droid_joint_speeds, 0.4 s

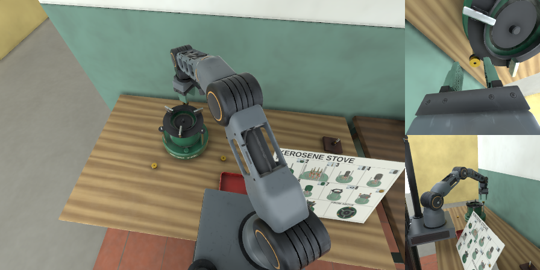R joints -34 56 58 -1 67 150, 557 334 226, 0 -1 -100, -90 43 0, 43. Torso joints 587. Base. Head 9 58. Camera 8 178 820, 52 8 -85, 16 -99 0

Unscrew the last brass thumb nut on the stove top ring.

[-0.02, 0.12, -0.14, 0.02, 0.04, 0.26, 0.54, 0.000, 0.000, 0.000, 0.000, 0.00, 0.00]
